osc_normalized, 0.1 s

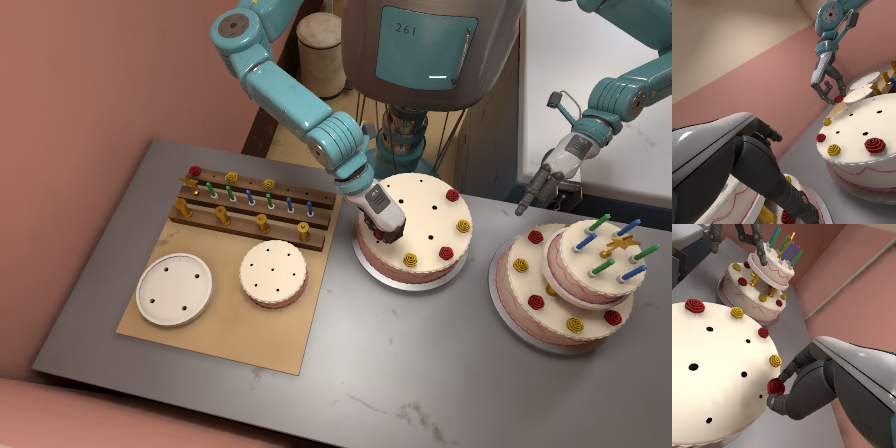R 573 -15 157, 0 0 -100, 53 85 0, 11, tips 15 28 124, 15 65 125, 7 45 62. L 462 241 193, 39 -28 -88, -81 35 -47, 71, tips 15 12 123, 15 -104 124, 6 -44 75. Base. Camera 914 -22 842, -44 -10 -89, -22 98 0

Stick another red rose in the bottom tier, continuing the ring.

[-0.004, -0.005, -0.019, 0.000, 0.000, 0.000, 1.00, 0.000, 0.000, 0.000, 0.000, 0.000, 0.000, 0.000, 0.000, 0.000, 0.000, 0.000, 0.000, 0.000, 0.000, 0.000, -0.48, 0.000, 0.000, 0.000, 0.000, 0.000, 0.000, 0.000, 0.000, 0.000, 0.000, 0.000, 0.000]
